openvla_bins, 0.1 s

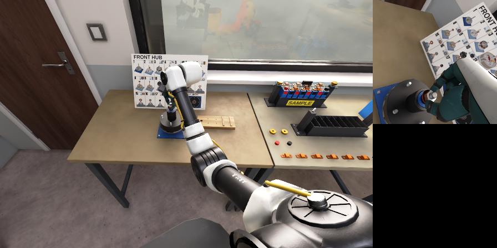R -71 -90 745, -1 69 73, -65 -56 52, 6, tips 14 31 124, 16 61 126, 7 43 66, -10 41 59, -22 41 53. Base. Head -27 46. Camera 653, 0 -68 -73

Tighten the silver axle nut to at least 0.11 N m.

128 128 128 128 155 156 0 129 128 128 128 128 128 128 129 127 128 129 127 128 128 128 128 128 128 128 128
